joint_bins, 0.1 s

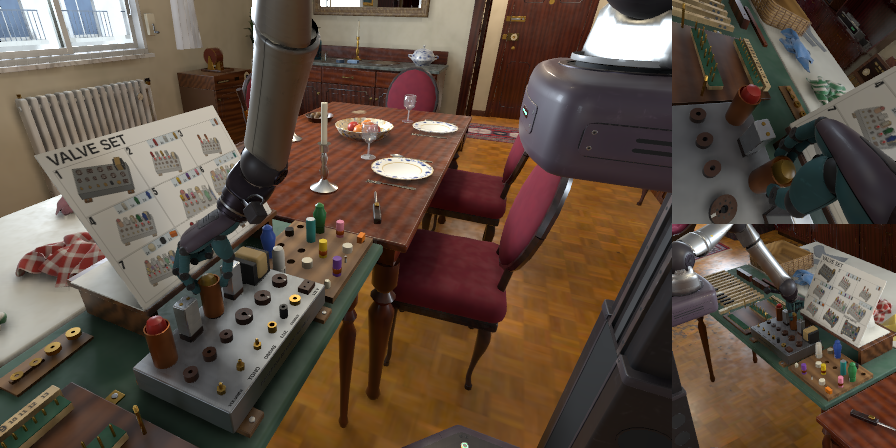R joints -27 86 -29 80 -52 -43 51, 595 136 136, 0 2 -100, 77 64 1, 31, tips 16 24 124, 24 69 126, 6 70 125, -10 42 59, -22 41 53. Torso joints 962. Base. Camera 183 541 558, 34 -81 -49, -92 -40 2

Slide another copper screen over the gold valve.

128 129 128 127 128 128 128 38 128 133 126 127 125 127 128 126 127 128 128 128 128 128 128 128 128 128 128
